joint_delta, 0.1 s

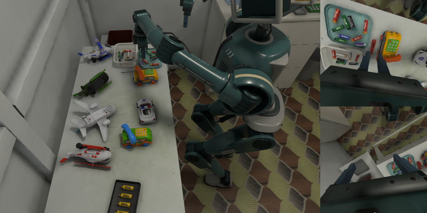R joints -4 113 15 119 115 -88 32, 342 -367 941, 0 0 -100, 0 100 0, 110. L joints 108 -13 -114 50 -59 81 -105, 519 -96 872, 1 -1 -100, -32 95 -1, 22. Torso joints 255. Base. Camera 216 783 1614, 15 -60 -79, -97 -24 0

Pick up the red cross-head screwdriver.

R499500500500500500500500 L488498476508506473501500 B500500500
